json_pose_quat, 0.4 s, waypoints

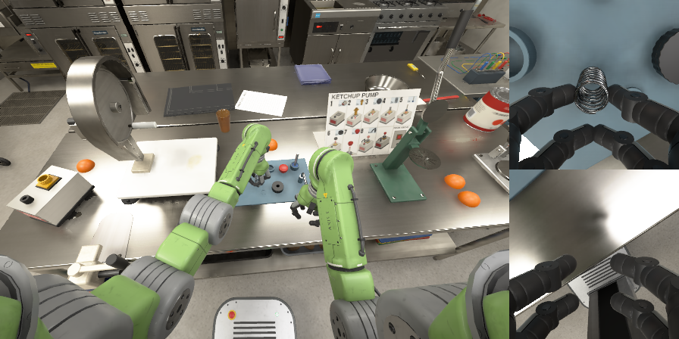R 385 -174 158, 0 0 -100, -49 -87 0, 26, tips 18 -21 147, 18 21 147, -18 22 147, -18 -21 147. L 585 -12 61, 0 0 -100, -55 -83 0, 21, tips 19 16 146, 18 -21 146, -18 -5 145, -18 5 145. Base. Head 0 53. Camera 107 -2 768, 60 0 -80, -1 -100 0
{"right": {"position": [0.385, -0.174, 0.158], "rotation": [0.000, -0.967, 0.256, 0.000], "gripper": 0.026, "thumb": [0.018, -0.021, 0.147], "index": [0.018, 0.021, 0.147], "middle": [-0.018, 0.022, 0.147], "ring": [-0.018, -0.021, 0.147]}, "left": {"position": [0.585, -0.012, 0.061], "rotation": [0.000, 0.957, -0.290, 0.001], "gripper": 0.021, "thumb": [0.019, 0.016, 0.146], "index": [0.018, -0.021, 0.146], "middle": [-0.018, -0.005, 0.145], "ring": [-0.018, 0.005, 0.145]}, "base": [0.000, 0.000, 0.000], "head": [-0.009, 0.921]}

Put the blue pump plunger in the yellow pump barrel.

{"right": {"position": [0.494, -0.189, 0.159], "rotation": [0.000, -0.967, 0.256, -0.001], "gripper": 0.027, "middle": [-0.018, 0.021, 0.147]}, "left": {"position": [0.549, -0.001, 0.105], "rotation": [0.000, 0.957, -0.290, 0.000], "gripper": 0.007, "thumb": [0.019, 0.005, 0.142], "index": [0.018, -0.004, 0.140], "middle": [-0.018, 0.008, 0.139], "ring": [-0.018, -0.008, 0.138]}}
